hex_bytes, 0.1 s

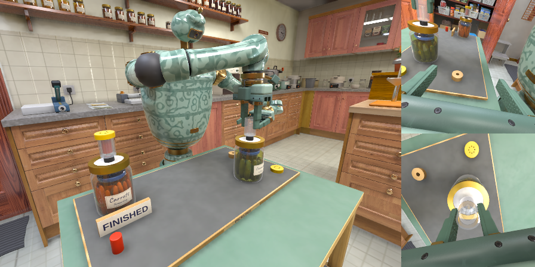R 153 134 561, 0 100 -1, 60 -1 -80, 35. L 219 196 823, -77 25 -58, -60 0 80, 110. Base. Camera 331, -1 28 96, 100 2 0

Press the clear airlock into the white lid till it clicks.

800800800800800800C8F800800800800800800010800800800
